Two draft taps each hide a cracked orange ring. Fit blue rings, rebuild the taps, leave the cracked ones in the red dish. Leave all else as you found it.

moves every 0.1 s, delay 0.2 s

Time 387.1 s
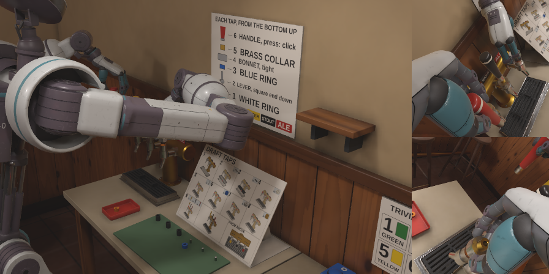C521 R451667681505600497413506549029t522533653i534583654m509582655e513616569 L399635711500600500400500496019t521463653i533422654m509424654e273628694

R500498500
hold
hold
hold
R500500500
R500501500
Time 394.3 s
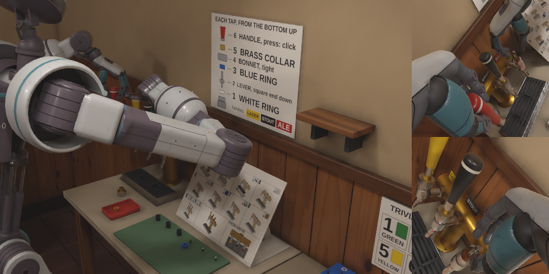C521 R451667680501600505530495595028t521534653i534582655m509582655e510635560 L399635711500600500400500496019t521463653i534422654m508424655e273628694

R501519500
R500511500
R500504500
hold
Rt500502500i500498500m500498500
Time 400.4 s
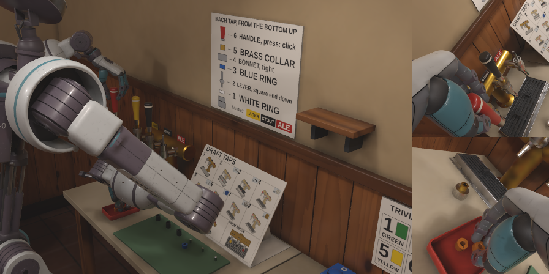C521 R413729647502600504538495592010t521542653i534573654m509573654e490671544 L399635711500600500400500496019t521463653i534422654m508424655e273628694

Rt500499500i500501500m500502500
Rt500499500i500501500
Rt500497500i500503500m500504500
Rm500503500
Ri500503500m500503500
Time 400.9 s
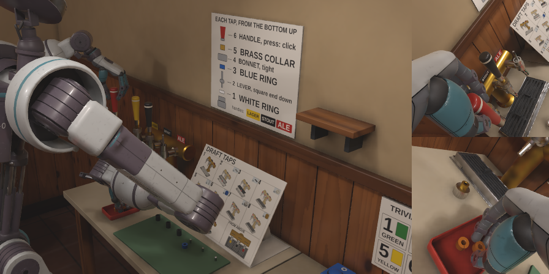C521 R413730647502600504538495592014t521541653i534575655m509575655e490671543 L399635711500600500400500496019t521463653i534422654m508424655e273628694

hold
hold
Rt501499500i500501500
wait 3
R500491500
R500483500t500498500i500502500m500502500
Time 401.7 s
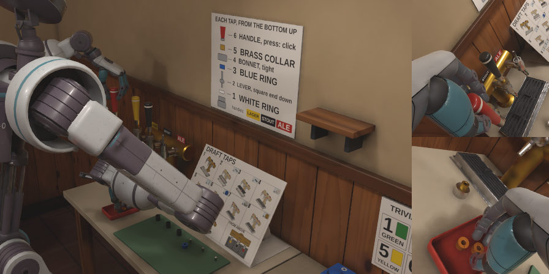C521 R413730647502600504538495592021t522537653i534579655m509579655e490671543 L399635711500600500400500496019t521463653i534422654m508424655e273628694

R502483499500498500500t500495500i500505500m500505500
R505489495500495500500e513488496
R515493485500490500500e524478482
R525496476499485500500e532469466
R533498469499482501500e535461455
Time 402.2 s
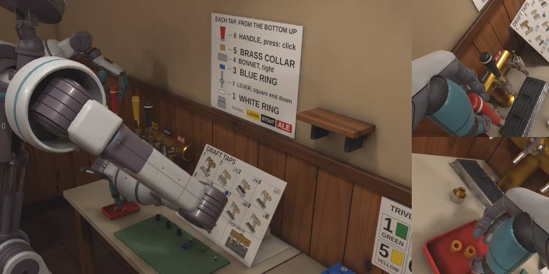C521 R415723644502600505531495595030t521533653i534583655m509583655e495665541 L399635711500600500400500496019t521463653i534422654m508424655e273628694

R535499465499481501500e535455450
R536499464499481501500e531452449
R536499465499481501500e526451452
R535500466499481501500e522450455
R535500466499480501500e518449460
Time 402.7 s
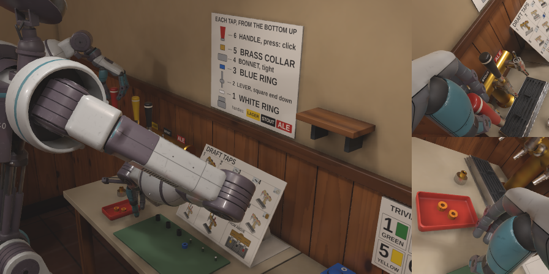C521 R434722627501600504497496600031t521533653i534584655m509584655e512643517 L399635711500600500400500496019t521463653i534422654m508424655e273628694

R535499466499480501500e515448466
R535500466498481501500e513447473
R534500467498481500500e510451478
R533499469498482500500e507457480
R529500471498484501500e504465483
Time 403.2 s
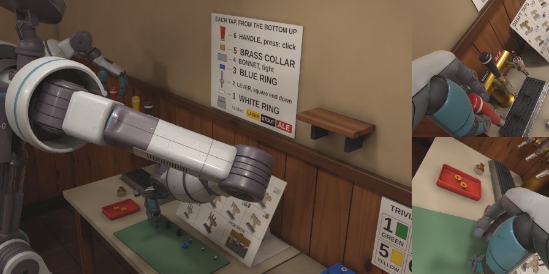C521 R452722609500600503462498593031t521533653i534584655m509584655e520617499 L399635711500600500400500496019t521463653i534422654m508424655e273628694

R527499475499486501500e503470487
R525499477499486500500e503469494
R525500477498487500500e503473496
R525498479498488500500e498484488
R524502477498488500500e493500478
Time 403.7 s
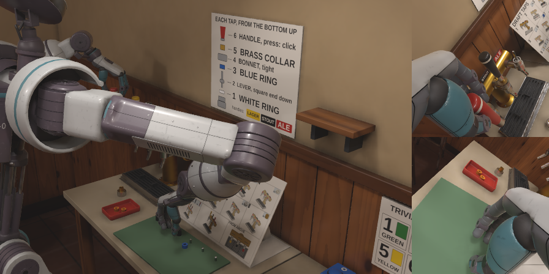C521 R466721596500600502439498579031t521533653i534584655m509584655e521601492 L399634711500600500400500496019t521463653i534422654m508424655e273628694

R525501476499486500500e490507473
R525503474499485500500
R518504482499488500500
R509505492499493499500
R503506498
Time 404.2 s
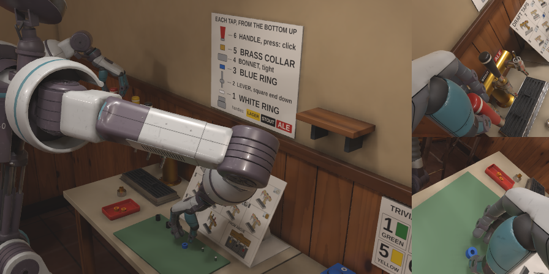C521 R478722584499600501422499563031t521533653i534584655m509584655e517602481 L399635711500600500400500496019t521463653i534422654m508424655e273628694

hold
Lt504474491i497516494m500512495
hold
Rt500501501i500499500m500499500
R499501501t500502500m500498499
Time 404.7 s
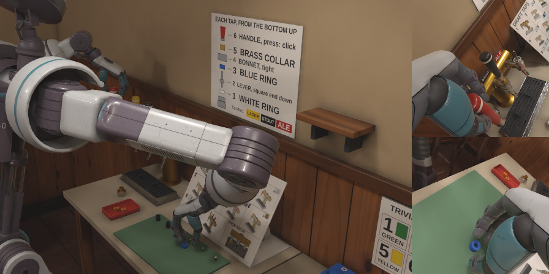C521 R479724584500600500421500561031t521533653i534584655m509584655e518603482 L399635711500600500400500496020t522463653i534422654m509424654e273628694

R498501502t500501500m500499500
R497502503
R496502503
R496503502
R496502502i500499500m500499500
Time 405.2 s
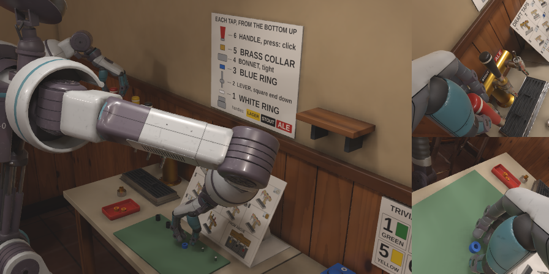C521 R478724585500600500421500561029t522534653i534583655m509583655e518603483 L399635711500600500400500496020t522463653i533422654m509424654e273628694

R497503502
R499504501t500504499i500498499m500497499
R500505500t500501500i500499500m500499500
R501504500t500502500m500499500
R501504500t500504499i499498500m500498499
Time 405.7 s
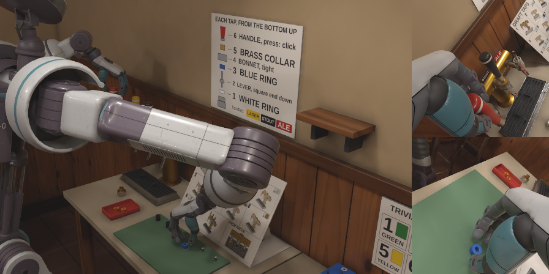C521 R476726585500600500421500561025t522536653i534581654m509581654e518604484 L399635711500600500400500496020t522463653i533422654m509424654e273628694

R500505500t500499500i500500501m500499500
R500505500t500499500i500499500
R500505500t500498501i500501500m500501501
R500504500
R499504500
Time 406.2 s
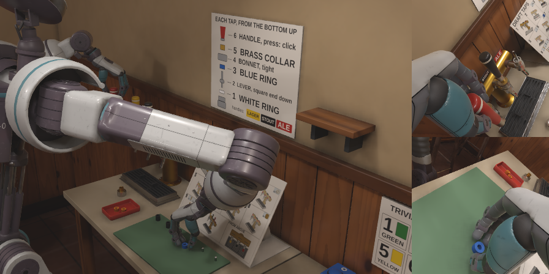C521 R477729585500600500421500561024t522535653i534580655m509580654e519605485 L399635711500600500400500496020t522463653i533422654m509424654e273628694

R500504500
R500500500
hold
hold
hold
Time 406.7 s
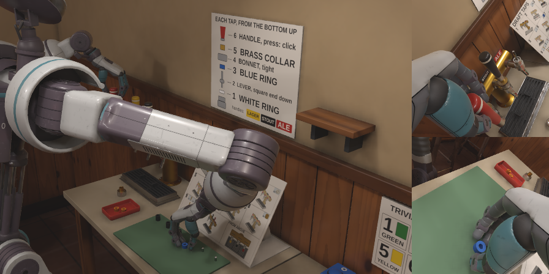C521 R477729585500600500421500561025t522535653i533581654m509580655e518606486 L399635711500600500400500496020t522463653i533422654m509424654e273628694

Rt499500500
Lt502473491
Rt499503500i500498500m500497500
Rt500505500i500496500m500495500
Rm500494500
Rt500505500i500496500m500494500
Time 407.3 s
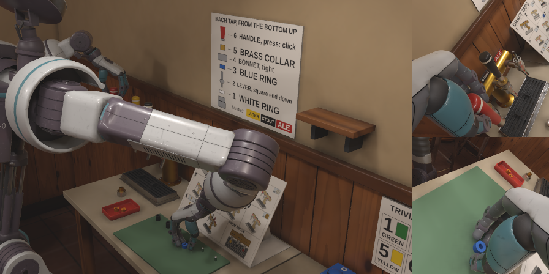C521 R477729585500600500421500561022t522537653i533579654m509578655e518606485 L399635711500600500400500496020t522463653i533422654m509424654e273628694

Rt500505500i500496500m500494500
Rt500505500i500496500m500494500
Rt500503499i500495500m500499499
Rt500501499i500495500m500500499
Ri500498500
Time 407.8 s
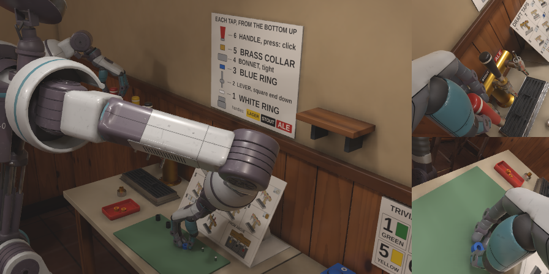C521 R477729585500600500421500561012t522540654i533573655m509571655e518606485 L399635711500600500400500496020t522463653i533422654m509424654e273628694

Rt500507499i500500499m500496499
Rt500511498i500499499m499494499
Ri499498499
R500500500t500511497i499496499m499494498
R500498500
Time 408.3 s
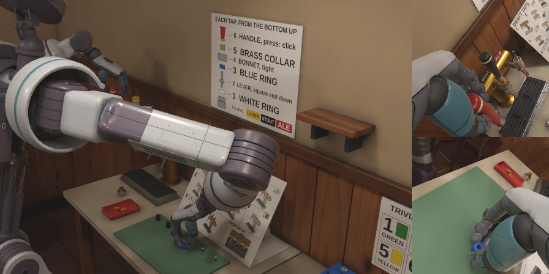C521 R477729585500600500421500561010t522542654i534573654m509571655e518606485 L399635711500600500400500496020t522463653i533422654m509424654e273628694

R500495500
R500491500
R500488500m500494497
R500485499
R500486499t500510497i499495498
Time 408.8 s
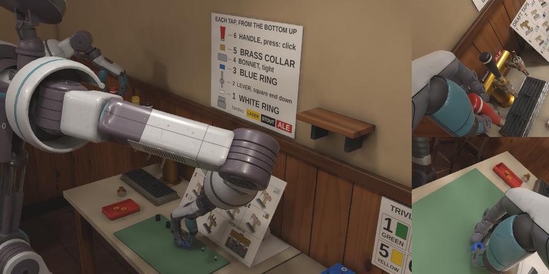C521 R477726585500600500421500561009t522542653i533573655m509571655e518604484 L399635711500600500400500496020t522463653i533422654m509424654e273628694

R499491500
Rt500511497
hold
hold
R500492504500503500500
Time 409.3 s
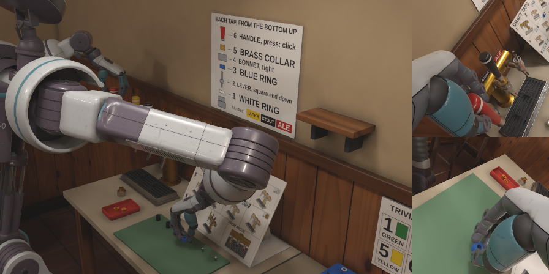C521 R476722585500600500421500561009t522542653i533572654m509570655e518603482 L399635711500600500400500496020t522463653i533422654m509424654e273628694

R498482510500506500500
R495474522500510500500e504489507
R491472533500513500500e508488517
R489471541500515500500
R489471544500515501500
